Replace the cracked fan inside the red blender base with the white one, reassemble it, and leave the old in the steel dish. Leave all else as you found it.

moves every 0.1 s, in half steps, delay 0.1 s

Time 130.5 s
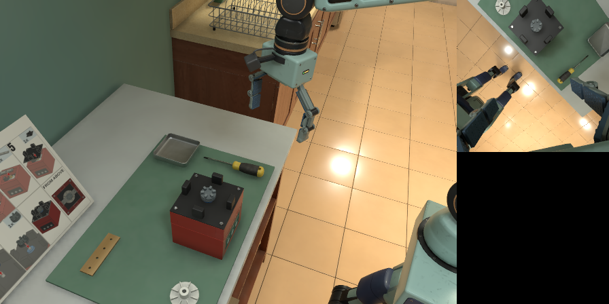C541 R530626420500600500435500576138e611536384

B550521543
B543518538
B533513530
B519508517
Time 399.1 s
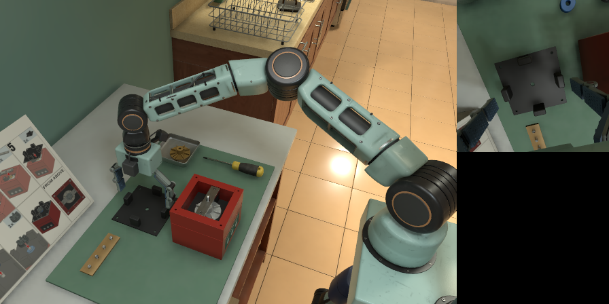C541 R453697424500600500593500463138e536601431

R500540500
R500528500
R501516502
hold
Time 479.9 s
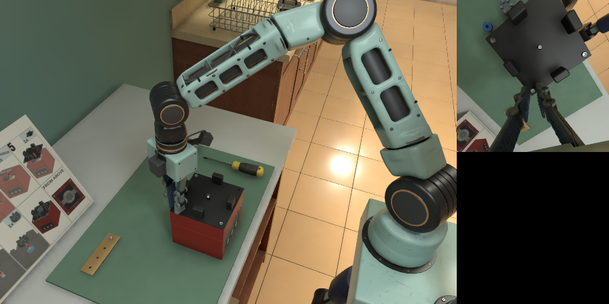C541 R477671399500600500580500440016e554562416

R500500500500382500500
R500500500500384500500
R500500500500384500500e501534536
R500500500501382502500
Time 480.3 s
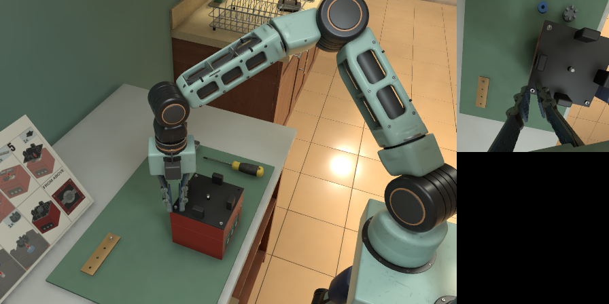C541 R477671399500600500597500525016e555569424

R500502500501382502500
R500500500500384500500e499540530
R500500500500384500500
R501502502500384500500
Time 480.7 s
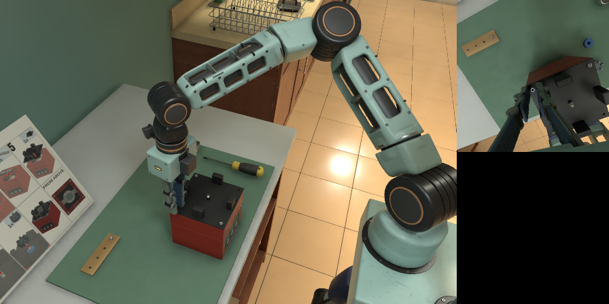C541 R477671399500600500551500586016e555577432

R500502500500400500484e495534521
R499500498500482500500
R500500500500570500500
R500500500502610499500e499466477
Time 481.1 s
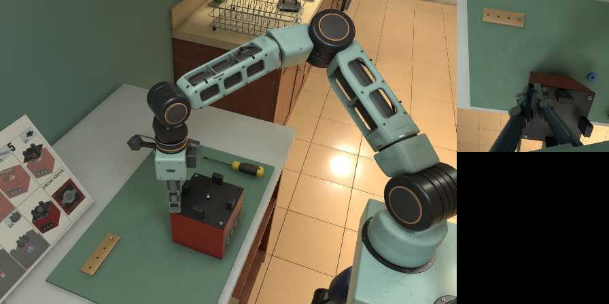C541 R477671399500600500505500600008e555582435

R500500500500618500500
R500500500500618500500
R500500500500616500500e498464468
R500500500499616498500
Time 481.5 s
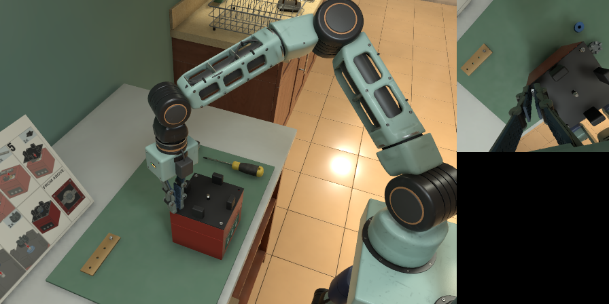C541 R477671399500600500580501559008e555574429

R500500500499618498500
R500500500502616499500e497468465
R502500499502616499500
R502500499499618498500
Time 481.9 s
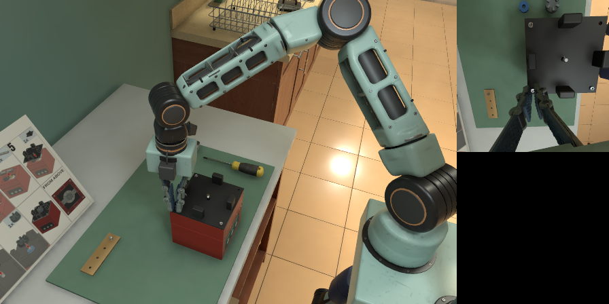C541 R477671399500600500597500475007e555567422

R502500499499618498500
R502500499500616500500e496476463
R502500499500616500500
R503500501499618498500
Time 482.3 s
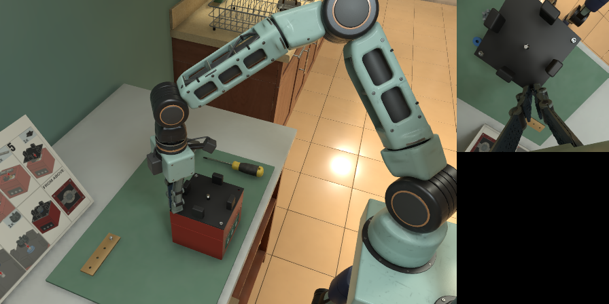C541 R477671399499600500541500409007e554560414

R502500499499616498500
R502500499499616498500e493484464
R502500499499616498500
R502500499501616497500
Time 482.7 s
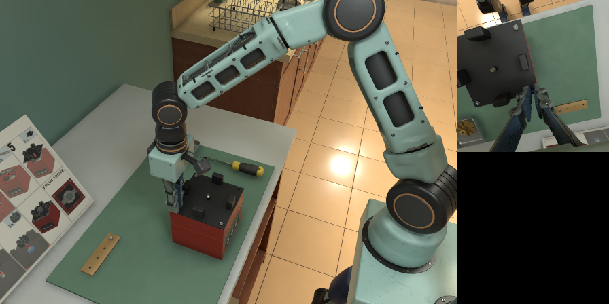C541 R477671399500600499455499411008e553556405

R502500499502616499500e494490468
R502500499500616500500
R502500499500618500500
R502500499499618498500
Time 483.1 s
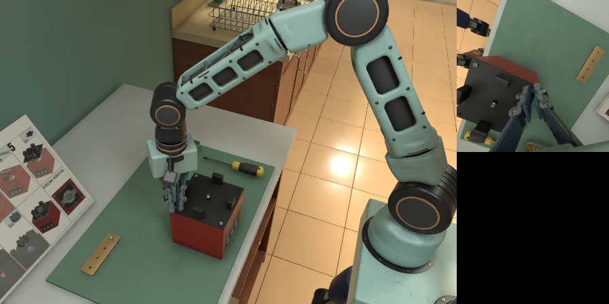C541 R477671399500600500402499479008e551554398

R502500499499616498500
R502500499500614500500
R502500499500616500500e494496474
R502500499500616500500
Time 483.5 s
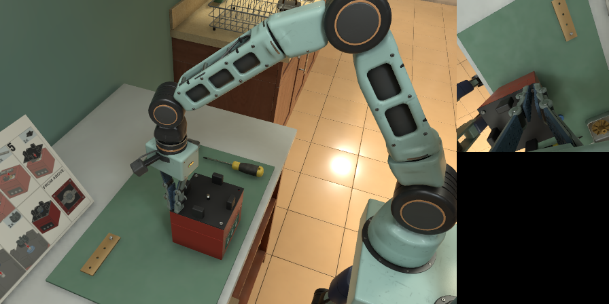C541 R477671399499600500422500562007e550552390

R500500500499608498500
R500500500499568498500
R500500500502524499500
hold
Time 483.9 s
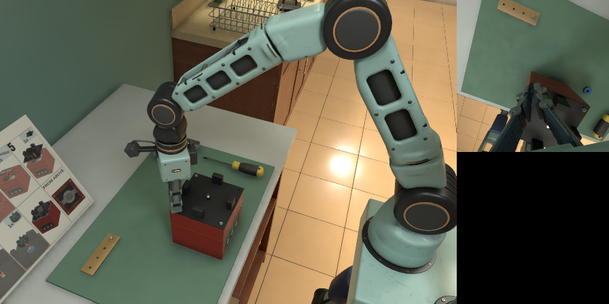C541 R477671399500600500474500596008e549551386

R500500500500500500500
hold
R500500500500492500510
R500500500500450500508
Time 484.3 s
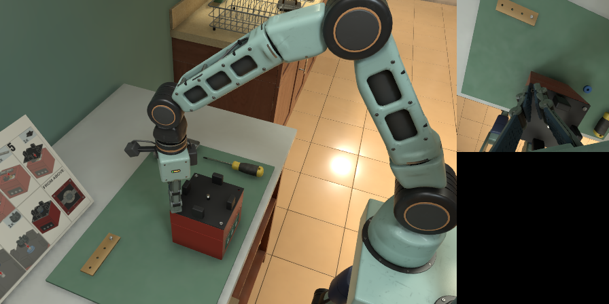C541 R477671399500600500474500597008e549551385

R502500499500406500500e506502528
R501500502500388500500
R501500502500384500500
R500500500500382500500
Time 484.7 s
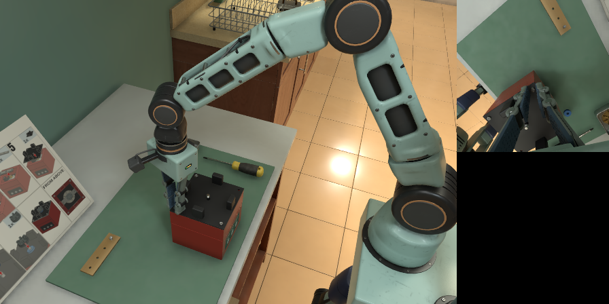C541 R478671399500600500425500566016e550552390

R500500500500384500500e507508534
R500500500500384500500
R498500501500384500500
R499500498500384500500
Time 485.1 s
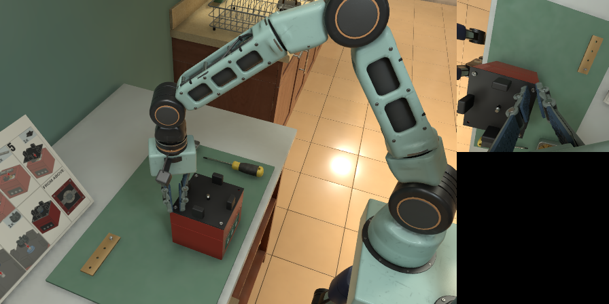C541 R478671399500600500404500472016e551553396

R500498500500382500500e508512538
R500500500500382500500
R501500502500384500500
R500500500500384500500
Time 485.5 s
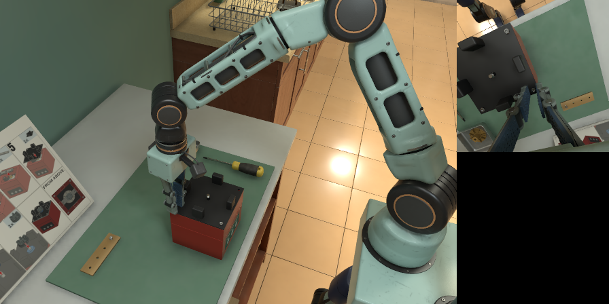C541 R477671399500600500461500408016e552556404

R500500500500382500500e504520543
R500502500500384500500
R500502500500384500500
R501500497500382500500
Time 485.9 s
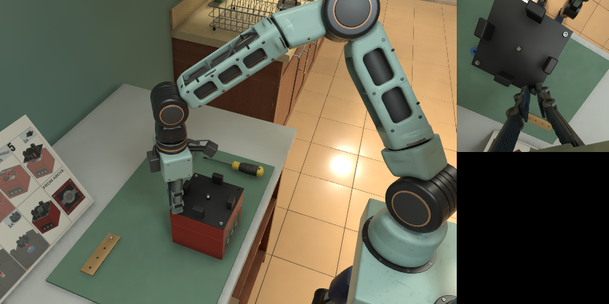C541 R477671399500600500537500407016e554559412

R499500498500382500500e503530542
R501500502500382500500
R499500503500384500500
R500500500500384500500e501534536
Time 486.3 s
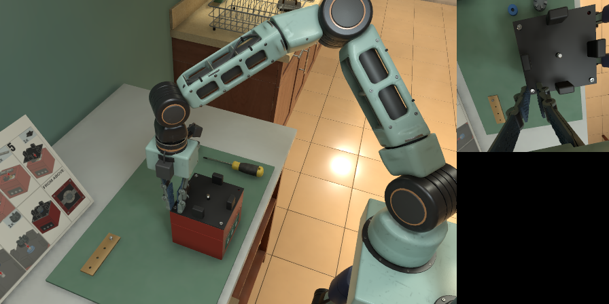C541 R477671399500600500596500471016e555565421

R499500498500384500500
R500500500500384500500e500538534
R500500500500382500500
R501502502501384502500
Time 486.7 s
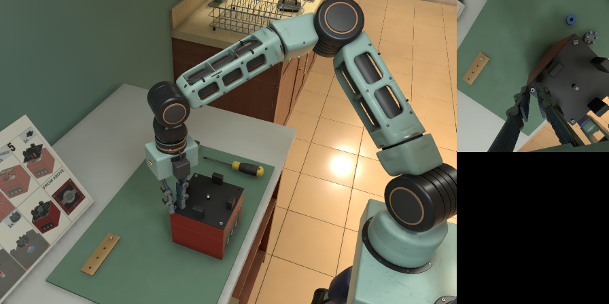C541 R477671399500600500576500564016e555573428

R500502500501384502500e498538529
R500502500500382500500
R500502500500400500484
R500500500500482500500
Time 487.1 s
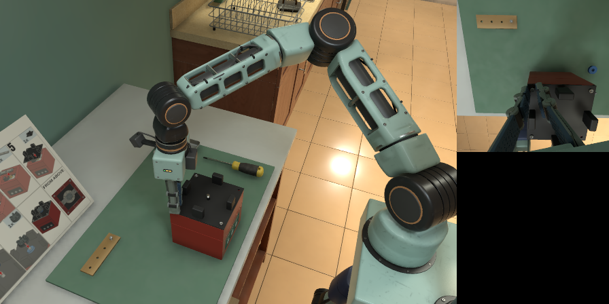C541 R477671399500600500499500600016e555581435

R502500499500570500500e499480487
R500500500500610500500
R500500500500618500500
R500500500502616499500e499466470
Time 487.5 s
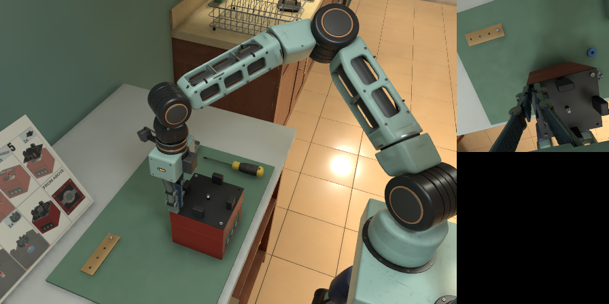C541 R477671399500600500547501589008e555578433

R500500500499618498500
R501500502499618498500
R501500502500618500500
R501500502502618499500e497466465
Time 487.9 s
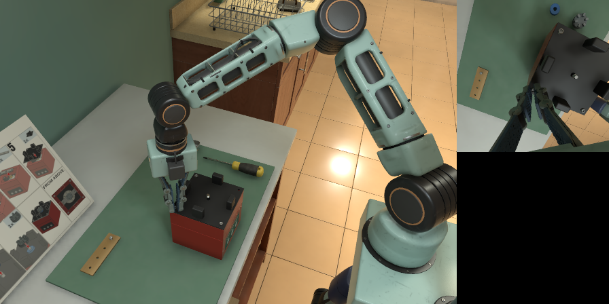C541 R477671399500600499598500519007e555571426

R501500502501616497500
R501500502499618498500
R503500501502618499500e497472460
R503500501502616499500
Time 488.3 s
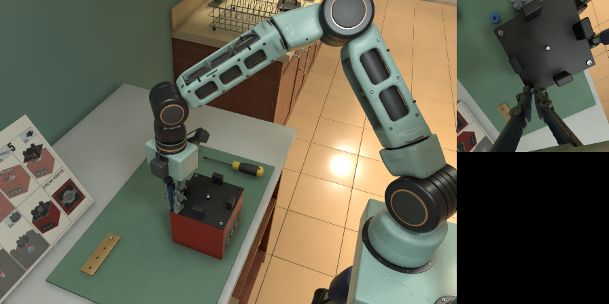C541 R477671399500600499576500436007e554564418

R503500501499616498500
R503500501499616498500
R503500501501618497500e494480462
R502500499501618497500
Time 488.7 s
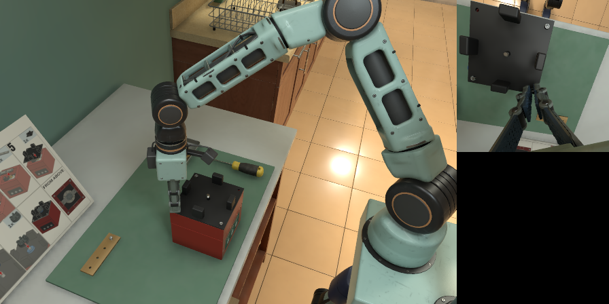C541 R477671399500600499510499400007e553558410

R502500499500618500500
R502500499500616500500
R502500499499616498500e495490470
R502500499499616498500
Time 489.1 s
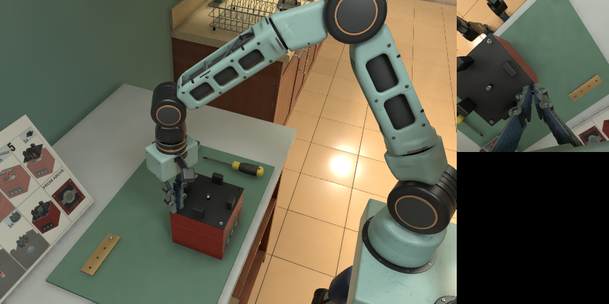C541 R477671399499600500421499439007e552555401

R502500499500616500500
R502500499502616499500
R501500497499616498500e494494472
R501500497499616498500
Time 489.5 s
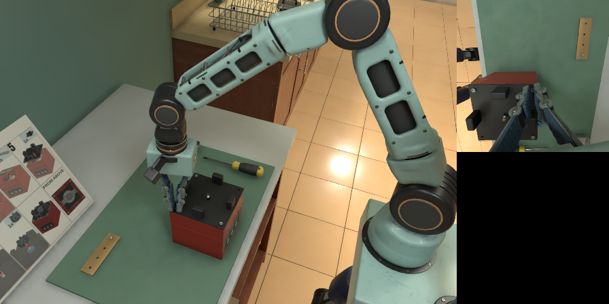C541 R477671399500600500403500523007e551553394

R499500498500616500500
R499500498500616500500
R500500500500610500500
R500500500500568500500
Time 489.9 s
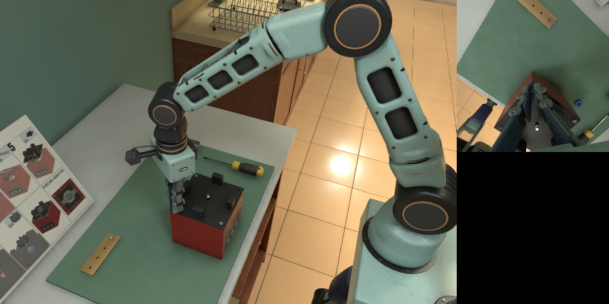C541 R477671399500600500455500590007e549552387

hold
R500500500500502500500
hold
R500500500500492500510e501502508
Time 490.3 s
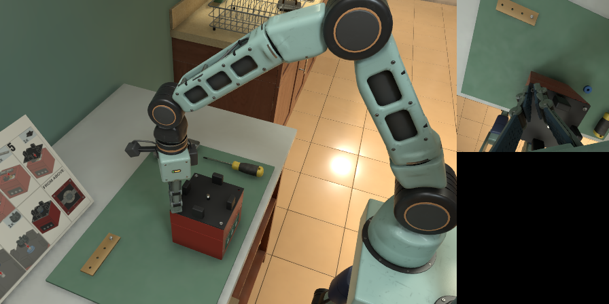C541 R477671399500600500474500597007e549551385

R500500500500450500508e504502520
R500498500500406500500
R500498500500386500500
R500500500500382500500
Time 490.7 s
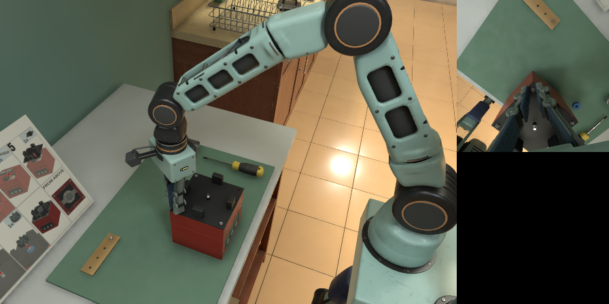C541 R477671399500600500432500574016e549551388

R500500500500384500500e507506534
R500500500500384500500
R501500502500382500500
R500500500500384500500
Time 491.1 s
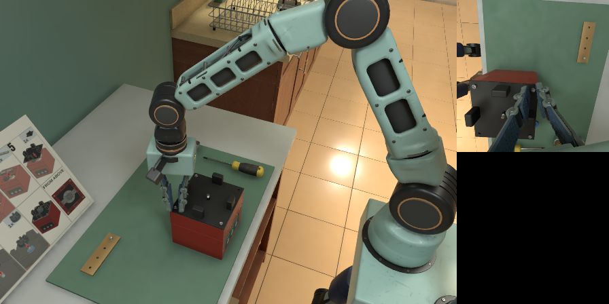C541 R478671399500600500400500494016e551553395

R500500500500384500500e507512536
R500500500500382500500
R500500500500382500500
R500500500500382500500
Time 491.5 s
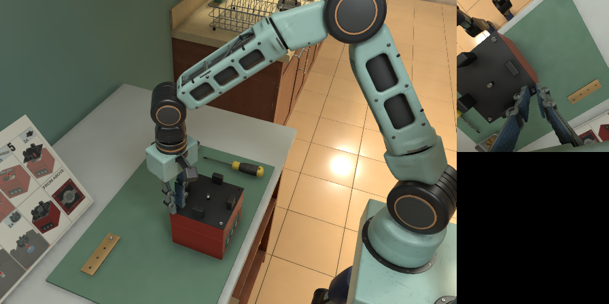C541 R478671399500600500433500426016e552555402

R500500500500384500500e505518541
R500500500500384500500
R500500500500384500500
R499502498500382500500
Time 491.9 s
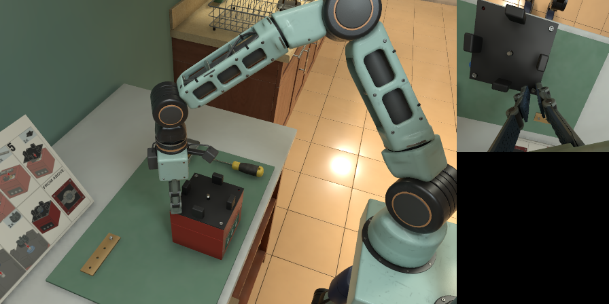C541 R477671399500600500527500404016e553558410

R500502500500384500500e504528543
R500500500500384500500
R501500502500384500500
R500500500500382500500e503532540
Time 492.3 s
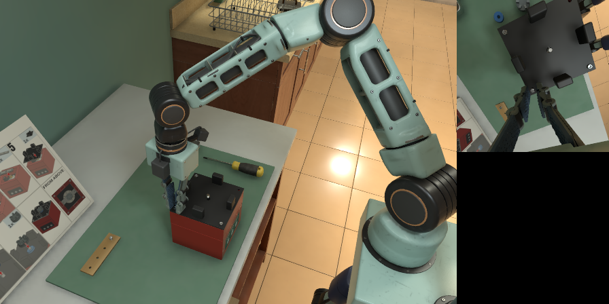C541 R477671399500600500591500459016e554564419

R500500500500382500500
R500500500500384500500
R500500500500384500500e500538534
R500502500500384500500
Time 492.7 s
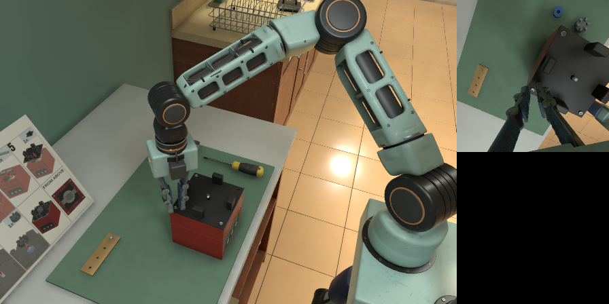C541 R477671399500600500589500546016e555571427

R501502502500382500500
R500502500501382502500e498538529
R500502500501382502500
R500502500500398500484
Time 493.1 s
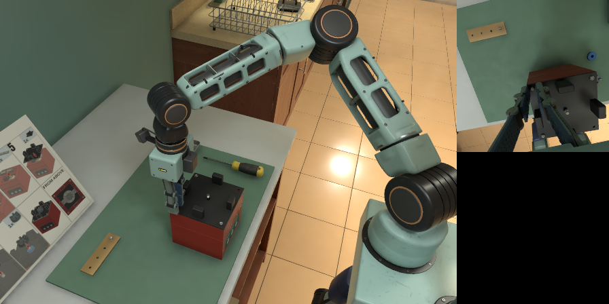C541 R477671399500600500521500598016e555579433

R499502498500482500500e497508503
R500502500500570500500
R500500500500610500500
R500500500499618498500e501464474
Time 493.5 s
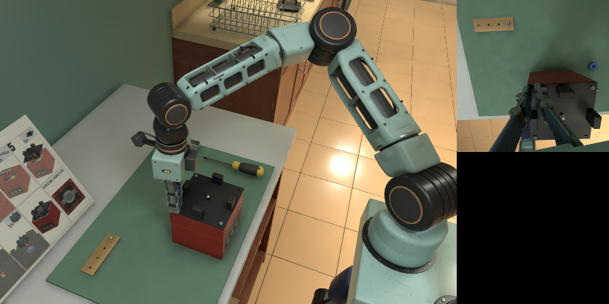C541 R477671399500600500526500597008e555581434

R500500500499618498500
R500500500500616500500e499466470
R500500500502618499500
R500500500502616499500
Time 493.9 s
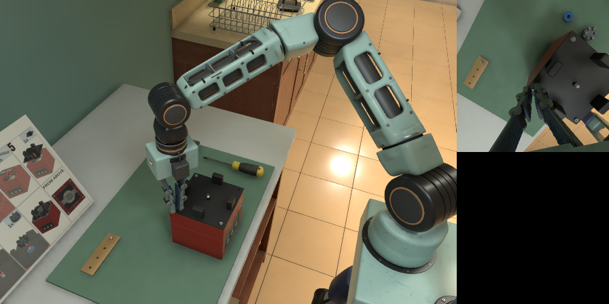C541 R477671399500600500591501540008e555573428

R502500499500618500500e500466466
R503500501500616500500
R503500501499616498500
R502500499499616498500
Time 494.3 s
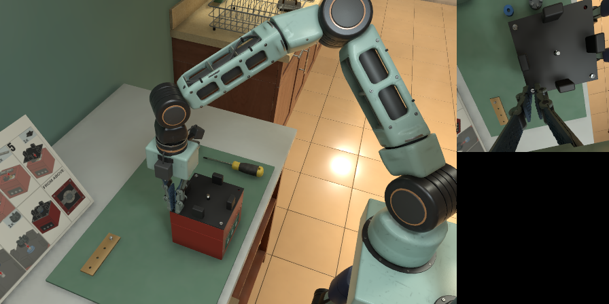C541 R477671399499600500589501454008e555565421

R502500499499618498500e494476464
R502500499501616497500
R502500499501616497500
R502500499500616500500e496482463
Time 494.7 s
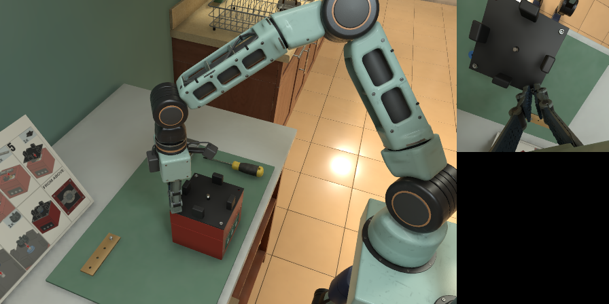C541 R477671399500600500520500402008e553559412

R502500499500616500500
R502500499499618498500
R502500499499616498500
R502500499500618500500e494488468
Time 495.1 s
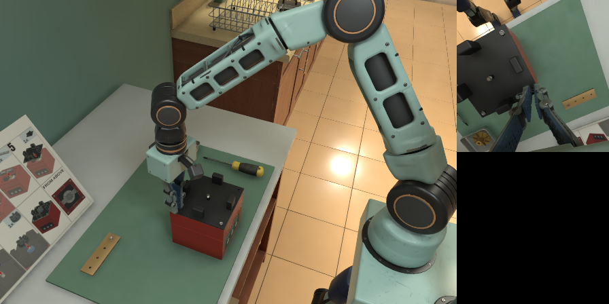C541 R477671399500600500437500423008e552556404

R502500499500616500500
R502500499500618500500
R502500499499618498500
R502500499499618498500
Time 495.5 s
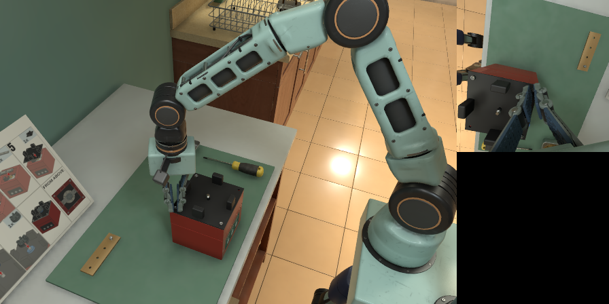C541 R477671399500600500400500501008e551553396

R502500499500616500500e494494474
R502500499500616500500
R502500499500618500500
R500500500500610500500
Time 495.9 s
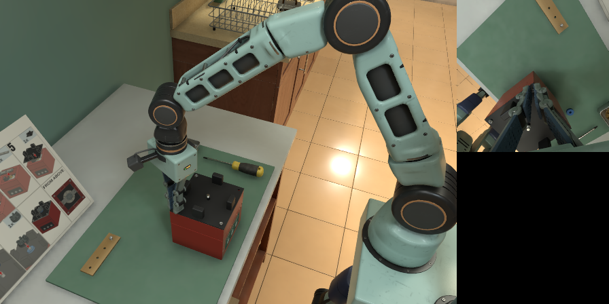C541 R477671399500600500438500578008e550552390

R500500500499566498500
R500500500500522500500
hold
hold
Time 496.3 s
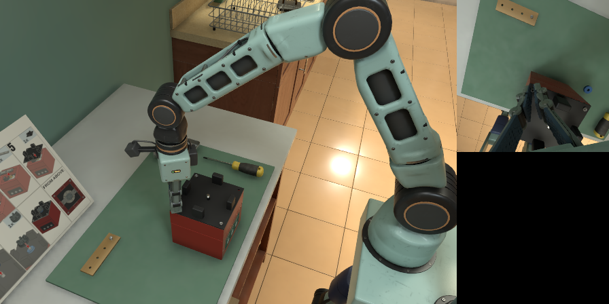C541 R477671399500600500474500597008e549551385

R500498500500498500510
R500498500500500500508
R500498500
hold
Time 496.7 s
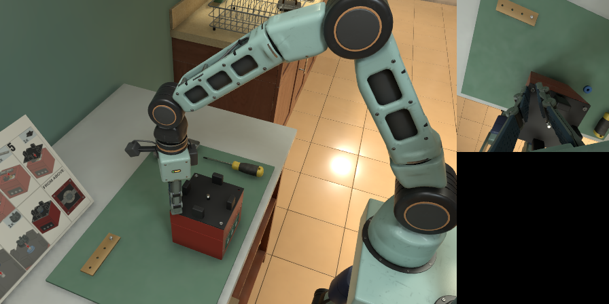C541 R477671399499600500474500597016e549551385

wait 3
R496482500500478500500
R489466500500452500500
R474470499502424499500e498508522
R457488500502402499500
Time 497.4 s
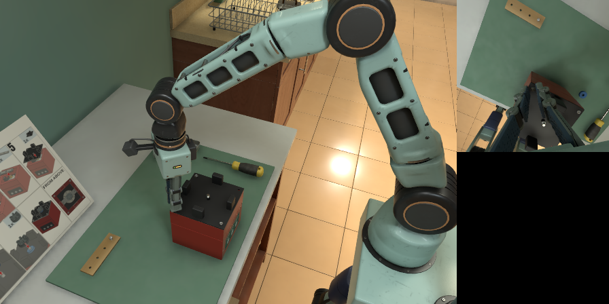C541 R476667399499600500458500591016e550550386

R449504501499396498500
R450514498500392500500
R452520499501392502500
R452522497500394500500
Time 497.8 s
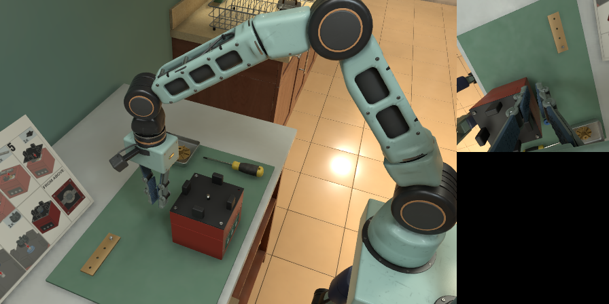C541 R466667399500600500406500535016e544557393

R452524499500394500500e465548537
R454526498498392501500
R457528500499392503500
R456530498501392502500
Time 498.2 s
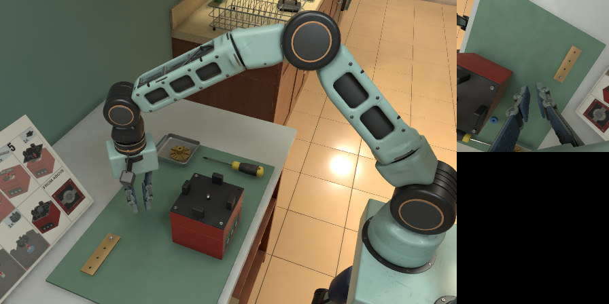C541 R456672399501600500410501456016e536567400

R456532498501392502500
R457534500501392502500
R461534500500394500500e473560519
R463536497500392500500
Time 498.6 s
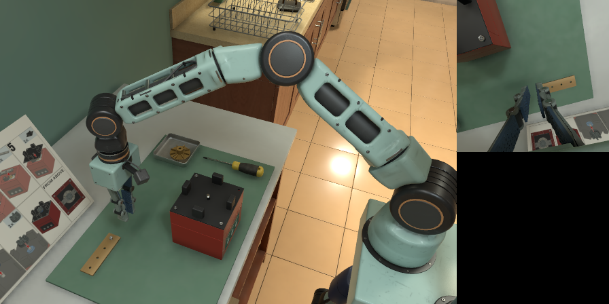C541 R446679399500600500471500404016e528579404

R464540501501392502500
R467542498501392502500
R471542498501392502500
R474546499501394502500
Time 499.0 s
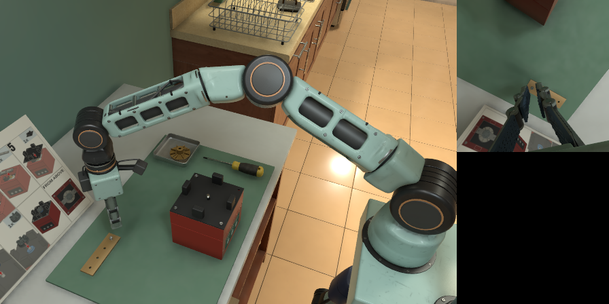C541 R439687398500600500550500413016e522593406

R481544501501416502500
R487538501500442500500e491542504
R493526498500468500500
R498516501
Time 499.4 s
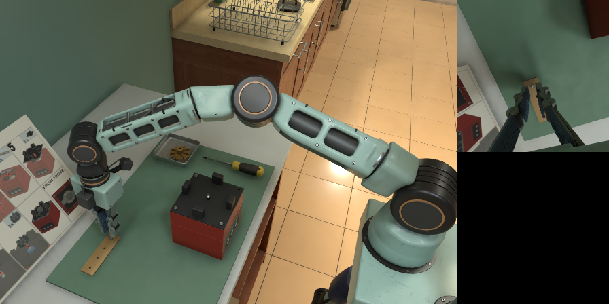C541 R435696398500600500590500456016e518604406

R500506500
hold
hold
R500510500
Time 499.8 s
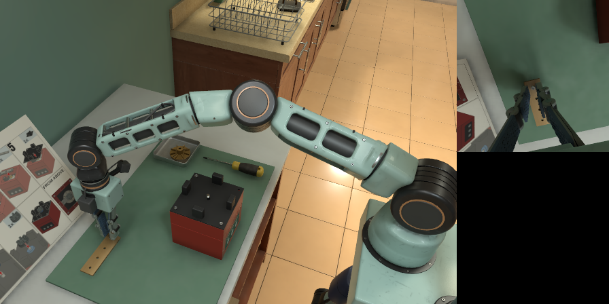C541 R434699398500600500594500465016e518606406

R499518498
R499518498
R500512500
hold
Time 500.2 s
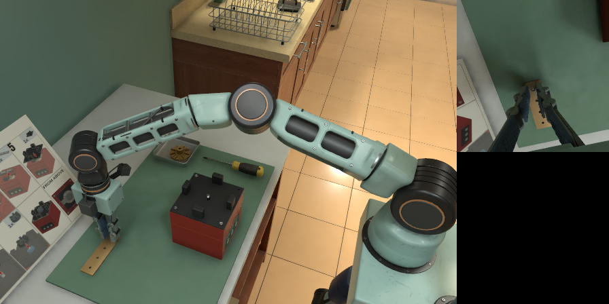C541 R434701398500600500593500464016e517607406

hold
R502500499500500500484
hold
R500500500
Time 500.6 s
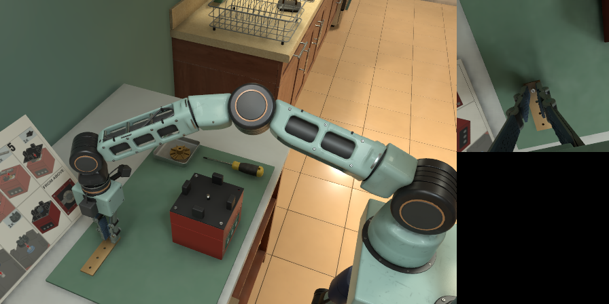C541 R434703398500600500593500464016e517607406

hold
hold
hold
hold
